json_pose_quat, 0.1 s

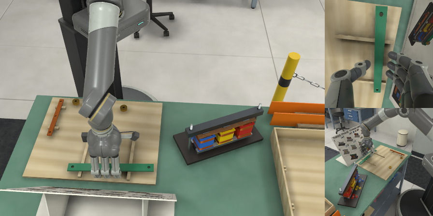R 547 -410 857, 0 1 -100, 69 -72 0, 45, tips 0 -35 176, 30 33 179, 0 33 178, -30 33 178. Base. Camera 1080 -723 1795, -46 48 -75, 72 70 1
{"arm": {"position": [0.547, -0.410, 0.857], "rotation": [0.002, -0.927, -0.374, -0.002], "gripper": 0.045, "thumb": [0.000, -0.035, 0.176], "index": [0.030, 0.033, 0.179], "middle": [0.000, 0.033, 0.178], "ring": [-0.030, 0.033, 0.178]}, "base": [0.000, 0.000, 0.000]}

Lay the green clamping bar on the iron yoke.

{"arm": {"position": [0.547, -0.410, 0.855], "index": [0.030, 0.032, 0.178], "ring": [-0.030, 0.032, 0.178]}}
